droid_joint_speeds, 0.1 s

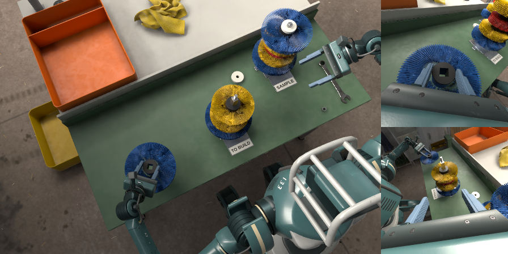R joints 140 70 -111 104 -31 70 -44, 404 -202 348, 16 80 -57, 98 -19 1, 80. L joints 138 114 -123 110 -66 68 -46, 394 429 135, 59 -55 -59, -68 -73 0, 54. Torso joints 247. Base. Camera 152 371 1279, 26 -13 -96, -44 -90 0

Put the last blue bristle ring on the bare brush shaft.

[-0.01, 0.02, -0.01, 0.03, -0.01, -0.02, -0.01, 0.27, 0.19, -0.49, -0.07, 0.10, 0.38, 0.06, 0.11, 0.60, 0.011, 0.000, 0.000, 0.00]
